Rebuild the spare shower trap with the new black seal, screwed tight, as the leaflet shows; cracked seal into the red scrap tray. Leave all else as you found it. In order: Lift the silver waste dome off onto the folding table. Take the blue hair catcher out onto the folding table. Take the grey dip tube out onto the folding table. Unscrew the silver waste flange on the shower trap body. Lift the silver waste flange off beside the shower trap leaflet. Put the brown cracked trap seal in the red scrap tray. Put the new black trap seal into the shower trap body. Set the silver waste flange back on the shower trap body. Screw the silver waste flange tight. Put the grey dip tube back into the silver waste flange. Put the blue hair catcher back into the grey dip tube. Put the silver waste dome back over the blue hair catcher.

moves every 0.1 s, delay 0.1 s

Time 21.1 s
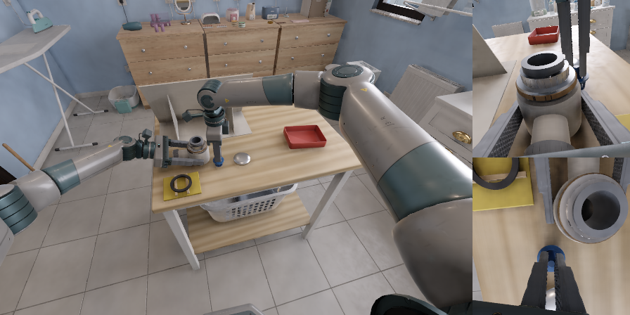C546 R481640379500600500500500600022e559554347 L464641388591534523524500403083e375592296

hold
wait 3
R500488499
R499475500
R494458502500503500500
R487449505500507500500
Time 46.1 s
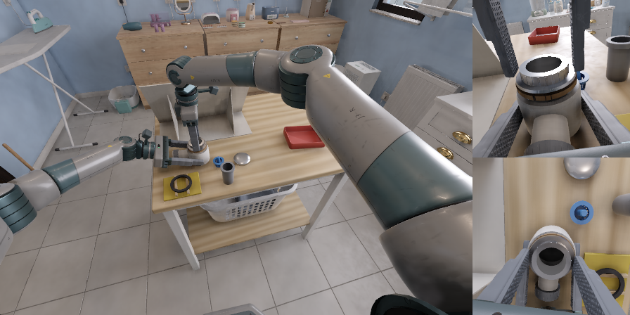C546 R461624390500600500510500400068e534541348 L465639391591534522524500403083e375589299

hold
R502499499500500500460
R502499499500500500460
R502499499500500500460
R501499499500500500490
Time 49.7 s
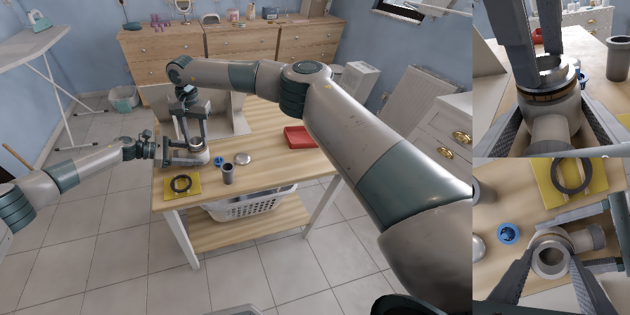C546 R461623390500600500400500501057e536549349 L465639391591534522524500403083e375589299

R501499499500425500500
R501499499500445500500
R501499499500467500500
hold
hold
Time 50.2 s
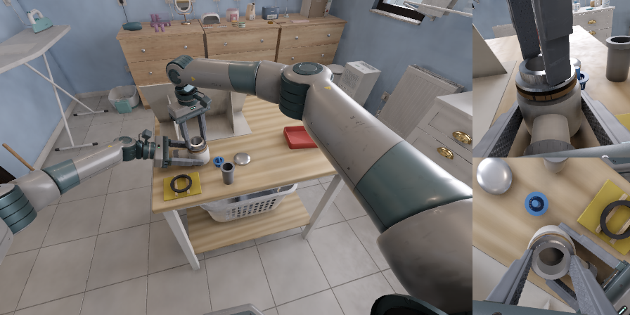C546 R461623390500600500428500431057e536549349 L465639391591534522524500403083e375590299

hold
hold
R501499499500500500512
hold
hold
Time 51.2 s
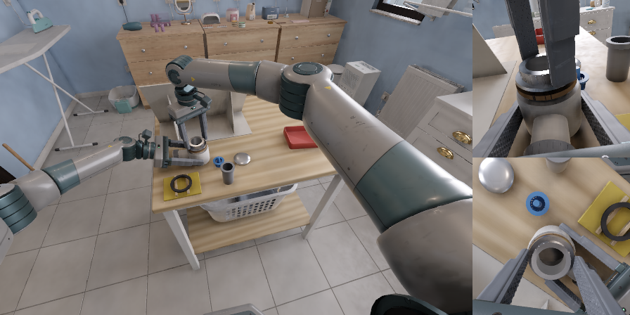C546 R462623390500600501418501442069e536549349 L465639391591534522524500403083e375590299

R501499499500568501500
R501499499500571501500
R501499499500572501500
R501499499500572501500
R501499499500572501500
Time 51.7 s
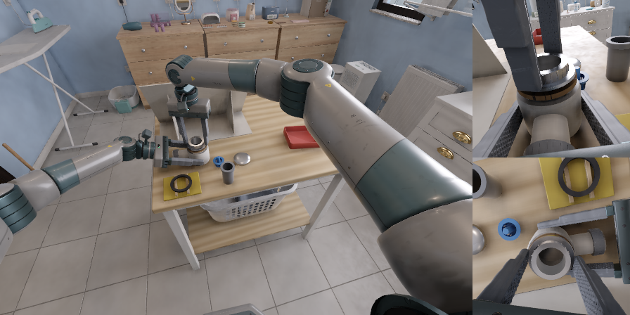C546 R461626387500600500405500531069e536550346 L464641388591534523524500403083e375592296

R501499499500572501500
R501499499500572500500
R502499499500572500500
R501499499500573500500
R501499499500573501500
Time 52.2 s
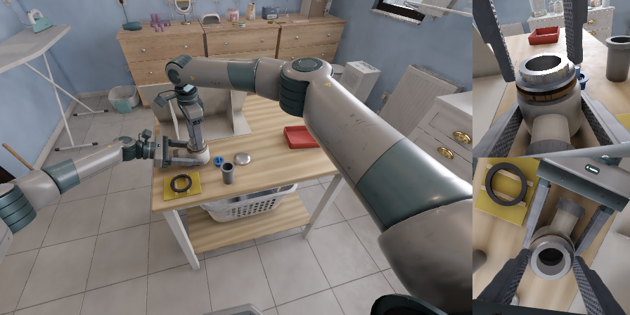C546 R461626387500600500471500596069e535549345 L464641388591534523524500403083e375592296

R501499499500573501500
R501499499500572501500
R502499499500572501500
R501499499501572500500e495497499
R501499499501572500500
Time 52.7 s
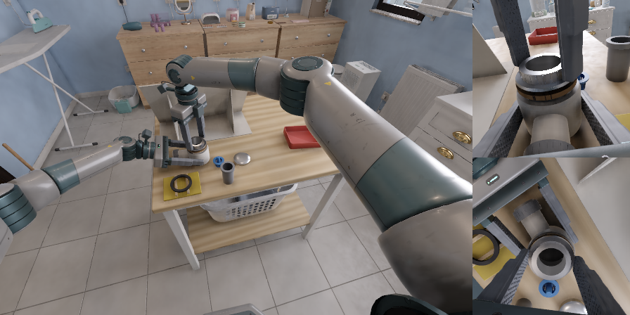C546 R461626387500600500563500578069e535549345 L464641388591534523524500403083e375592296

R501499499500572500500
R501499499500573501500
R502499500500573501500
R502499500500573501500
R502499500500572500500
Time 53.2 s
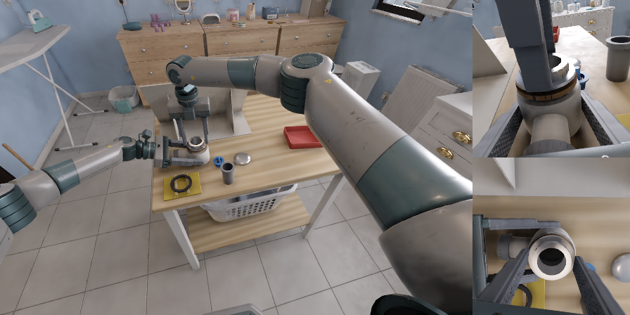C546 R461623390500600500600500492069e536545348 L465639391591534522524500403083e375589299

R501499499500572500500
R501499499500572500500e495494498
R501499499500569500500
R501499499500551500500
R501499499500530500500
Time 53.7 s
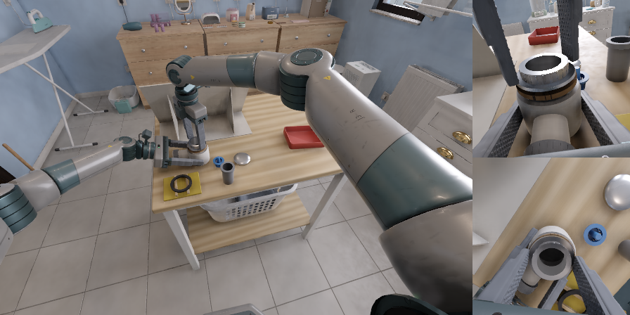C546 R461623390500600500554500416069e535542348 L465639391591534522524500403083e375589299

hold
hold
hold
R502499499500500500460
R502499499500500500460
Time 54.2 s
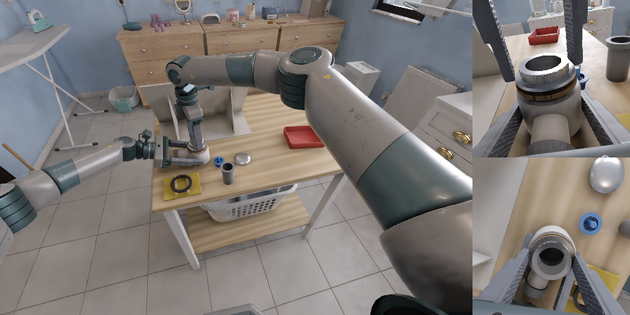C546 R461623390500600500545500410057e535542348 L465639391591534523524500403083e375589299

R501499499501500500460
R501499499501500500490
R501499499500500500490
R501499500500500500490
hold
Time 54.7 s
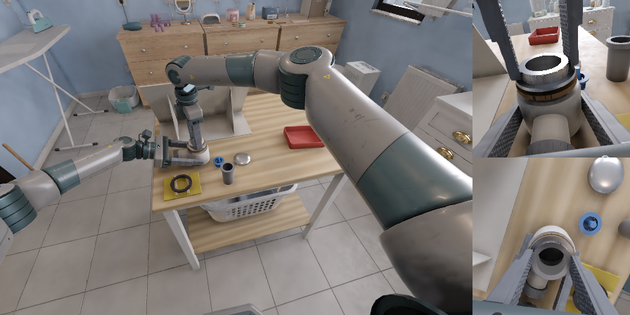C546 R461623390500600500545500410057e534542348 L465639391591534522524500403083e375589299

hold
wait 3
R501499499500477500500
R501499499500455500500
R501499499500435500500
R502499499500428500500
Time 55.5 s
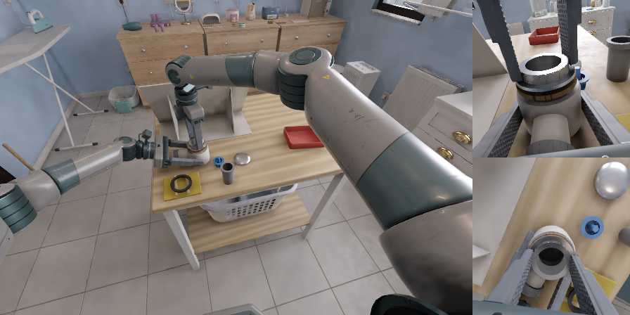C546 R461623390500600500566500425057e535543348 L464639391591534523524500403083e375590299

R501499499500425500500
R502499499500424500500
R502499499500424500500
R501499499500424500500
R501499499500424499500
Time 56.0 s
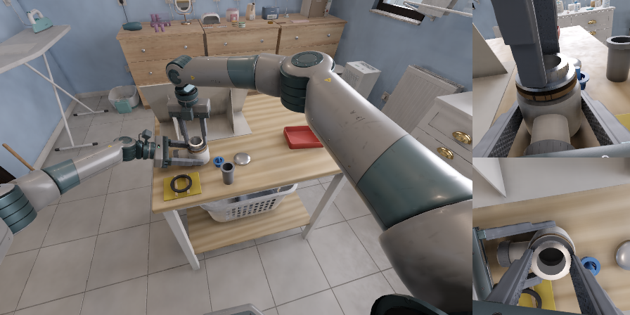C546 R462623390500600500599500515057e536545348 L465639391591534523524500403083e375590299

R501499499500423499500
R501499499500423500500
R501499499500423500500
R501499499500424500500
R501499499500424500500
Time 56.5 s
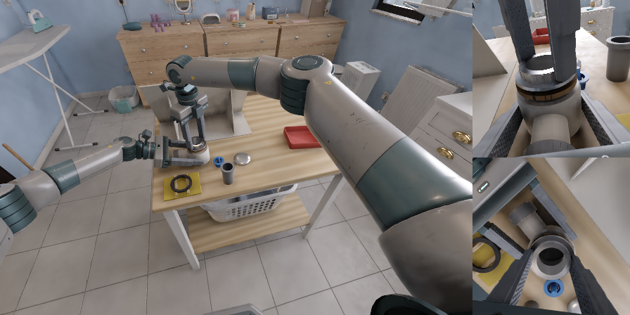C546 R462623390500600500539500592057e536546348 L465639391591534523524500403083e375590299

R501499499500424500500
R501499499500424500500
R501499499500423500500
R501499499500423500500
R501499499500423500500
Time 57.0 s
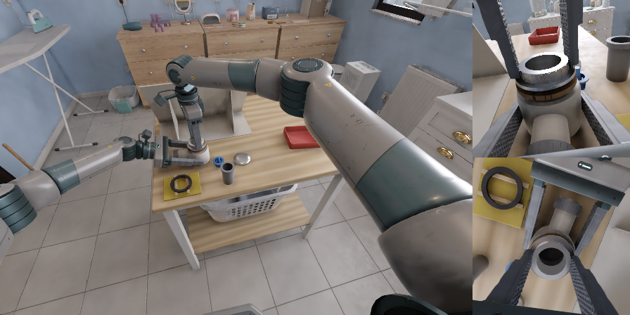C546 R461623390500600500442500581057e536548348 L464639391591534523524500403083e375590299

R501499499500424500500
R501499499500424500500
R501499499500424500500
R501499499500424500500
R501498499500426499500
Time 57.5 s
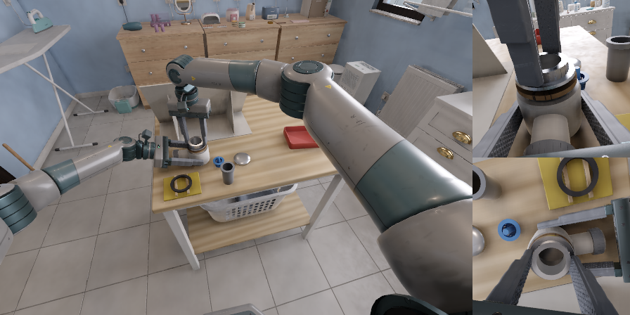C546 R461623390500600500400500493057e536549349 L464639391591534523524500403083e375590299

R501497499501438500500
R501495499501454500500
R501495499501473500500
hold
R501498500500495500500
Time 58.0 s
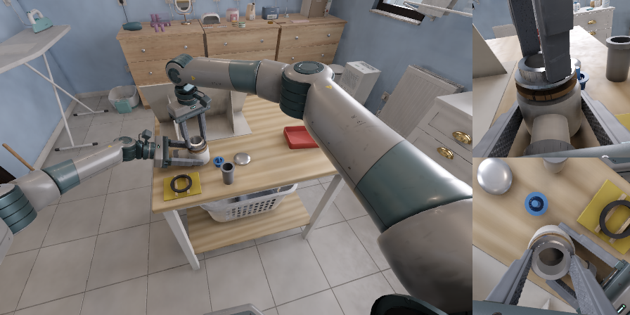C546 R461622390500600501428500431057e536548349 L465639391591534522524500403083e375590299

hold
hold
R502499499
R502496499
R502485499
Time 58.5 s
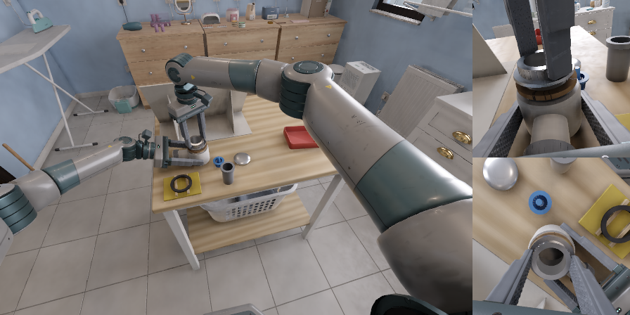C546 R461622390500600500429500429057e536548349 L465639391591534522524500403083e375590299

R503471500500501500500
R512461507500505500500
R524461516500510500500
R538480526500517500500
R547503533500521500500
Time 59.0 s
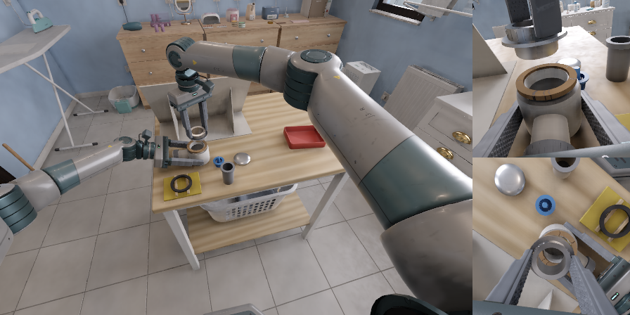C546 R467611394500600501424500435057e540542349 L465639391591534522524500403083e376590299

R547529534500521500500
R543546531500519500500
R533557523500515500500
R524561516500510500500
R514554509501506500500
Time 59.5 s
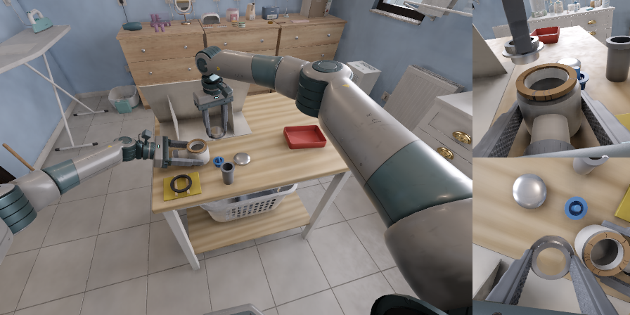C547 R482627405500600500411500455057e546551350 L464639391591534522524500403083e375590299

R507542504
R503528501
R501518499
R501511499
R501505499500500500518
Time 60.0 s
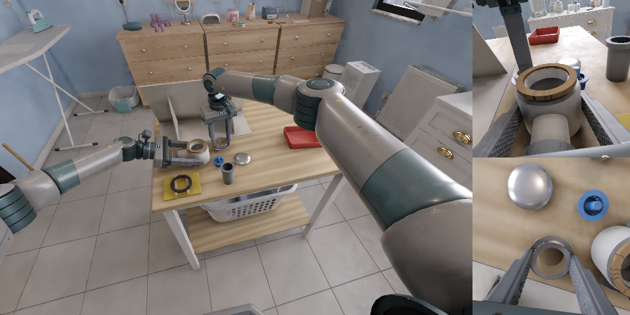C547 R483639407500600500409500458057e546559350 L464639391591534523524500403083e375590299

R501501499
hold
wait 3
R501487499
R500473498
R498454496
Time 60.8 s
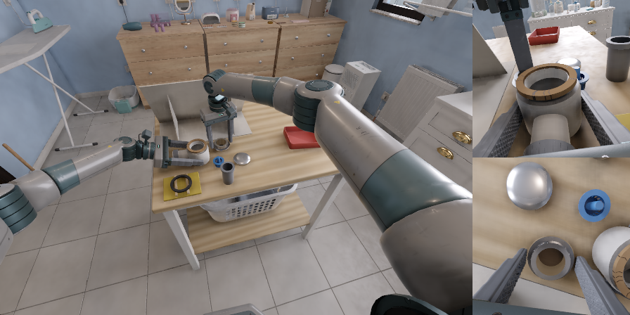C546 R483639407500600500409500458075e546557350 L464639391591534522524500403083e375590299

R494443492e500467502
R487440485e497465499
R478445477500500500460e490468499
R468465469500500500460e486480497
R463486465499500500460
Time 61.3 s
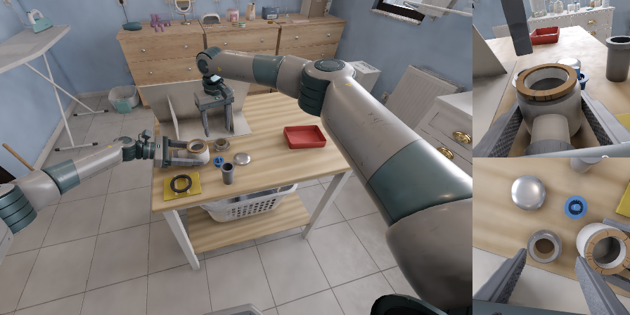C546 R478618402500600501409500458048e546545350 L464639391591534522524500403083e375590299

R470507470499500500488
R481517480
R492517490
hold
hold
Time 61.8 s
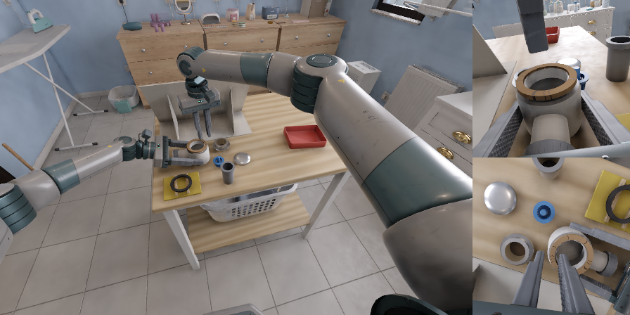C546 R469623391500600500409500458022e542549347 L464641388591534523524500403083e375592296

hold
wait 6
R502499499
hold
hold
hold
